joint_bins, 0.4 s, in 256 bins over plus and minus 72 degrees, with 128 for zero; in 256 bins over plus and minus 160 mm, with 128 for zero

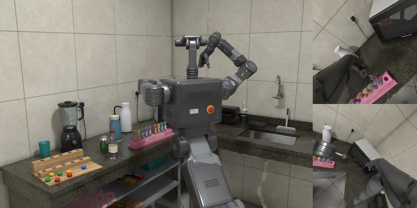R joints 126 63 -72 102 -88 106 -141, 392 -331 538, 0 0 -100, 100 0 0, 96, tips 15 -12 123, 21 106 124, 4 106 125, -13 107 122, -28 104 102. L joints 92 -10 -93 59 57 -86 88, 569 -110 225, -1 1 -100, -95 -30 1, 13, tips 15 -33 124, 24 -61 125, 6 -61 125, -10 -42 56, -22 -42 51. Torso joints 331. Base. Camera -1383 804 681, 90 -39 -19, -40 -92 -1

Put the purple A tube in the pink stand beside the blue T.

128 128 128 128 128 128 128 255 128 128 128 128 128 128 128 128 128 128 128 128 128 128 128 113 119 128 112 114 136 127 2 128 128 128 128 128 128 128 128 128 128 128 128 128 128 128 128 128 128 128
